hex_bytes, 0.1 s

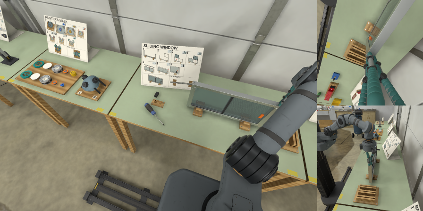R 630 632 454, 1 100 0, -80 1 60, 8. Base. Camera 881, 0 82 57, 100 0 0

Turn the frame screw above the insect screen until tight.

8008008007FF7FE6A2FFF800800800
